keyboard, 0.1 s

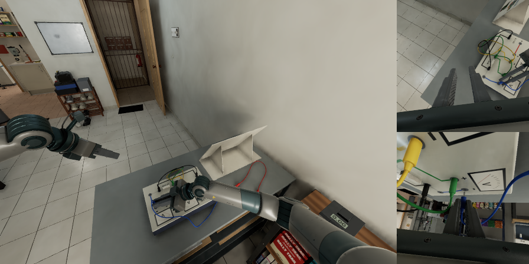R -201 675 351, -83 56 2, -3 0 -100, 11. L -355 418 420, 22 82 53, 92 0 -38, 28. Base. Camera 767, 0 59 81, 100 0 0

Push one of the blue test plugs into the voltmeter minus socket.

R> f3 x11
